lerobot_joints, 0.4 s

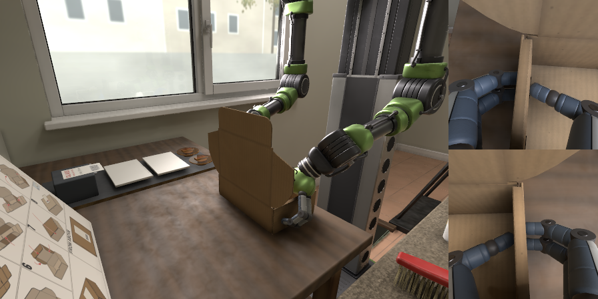R joints -13 -11 90 36 -46 70, 502 -108 22, 59 -12 -80, 0 -99 14, 8, tips 0 -19 126, 12 8 129, -12 6 129. L joints -6 -10 89 40 -51 62, 510 144 20, 59 11 -80, 0 -99 -14, 8, tips 0 15 125, 12 -10 130, -12 -9 129. Torso joints 745. Base. Camera 926 486 410, -54 -77 -34, -82 58 -2
{"right_j1.pos": -13.2, "right_j2.pos": -10.6, "right_j3.pos": 89.8, "right_j4.pos": 36.3, "right_j5.pos": -46.4, "right_j6.pos": 69.8, "right_grip.pos": 7, "right_thumb_x.pos": 0.0, "right_thumb_y.pos": -18.7, "right_thumb_z.pos": 125.9, "right_index_x.pos": 11.5, "right_index_y.pos": 7.6, "right_index_z.pos": 129.2, "right_middle_x.pos": -11.5, "right_middle_y.pos": 5.8, "right_middle_z.pos": 128.6, "left_j1.pos": -6.0, "left_j2.pos": -10.1, "left_j3.pos": 89.1, "left_j4.pos": 40.3, "left_j5.pos": -51.1, "left_j6.pos": 62.2, "left_grip.pos": 6, "left_thumb_x.pos": 0.0, "left_thumb_y.pos": 15.4, "left_thumb_z.pos": 124.8, "left_index_x.pos": 11.5, "left_index_y.pos": -10.0, "left_index_z.pos": 130.5, "left_middle_x.pos": -11.5, "left_middle_y.pos": -8.7, "left_middle_z.pos": 129.4, "t1.pos": 745.3, "forward.pos": 0.0, "left.pos": 0.0, "turn_left.pos": 0.0}

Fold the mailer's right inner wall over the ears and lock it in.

{"right_j1.pos": -10.2, "right_j2.pos": -13.4, "right_j3.pos": 102.4, "right_j4.pos": 39.1, "right_j5.pos": -57.3, "right_j6.pos": 76.2, "right_grip.pos": 30, "right_thumb_x.pos": 0.0, "right_thumb_y.pos": -31.3, "right_thumb_z.pos": 128.5, "right_index_x.pos": 11.5, "right_index_y.pos": 23.6, "right_index_z.pos": 130.1, "right_middle_x.pos": -11.5, "right_middle_y.pos": 23.8, "right_middle_z.pos": 130.1, "left_j1.pos": -1.6, "left_j2.pos": -13.4, "left_j3.pos": 102.3, "left_j4.pos": 43.2, "left_j5.pos": -63.9, "left_j6.pos": 67.8, "left_grip.pos": 29, "left_thumb_x.pos": 0.0, "left_thumb_y.pos": 29.7, "left_thumb_z.pos": 128.5, "left_index_x.pos": 11.5, "left_index_y.pos": -24.4, "left_index_z.pos": 130.4, "left_middle_x.pos": -11.5, "left_middle_y.pos": -23.7, "left_middle_z.pos": 130.4, "t1.pos": 745.6, "forward.pos": 0.0, "left.pos": -0.1, "turn_left.pos": 0.0}
